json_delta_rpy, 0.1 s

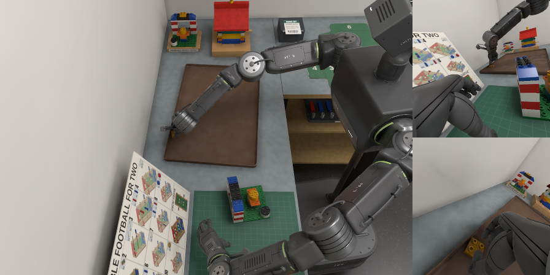R 678 -234 25, 21 0 -98, 3 -100 0, 12, tips 14 22 90, 14 57 91, 5 36 62, -8 33 56, -18 33 50. L 577 229 66, -28 -51 -81, -56 78 -30, 81, tips 13 10 103, 18 -89 104, 3 -90 105, -11 -90 102, -24 -88 86. Base. Camera 626 634 1093, -5 -61 -79, -99 14 -5

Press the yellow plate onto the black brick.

{"right": {"position": {"x": 0.1, "y": 0.1, "z": -3.4}, "grip": 0.13, "thumb": {"thumb_x": 0.1, "thumb_y": -1.3, "thumb_z": 0.1}, "index": {"index_x": -0.4, "index_y": 0.3, "index_z": 1.0}, "middle": {"middle_x": 0.5, "middle_y": 0.0, "middle_z": 1.5}, "little": {"little_x": -0.3, "little_y": 0.1, "little_z": 0.9}}}
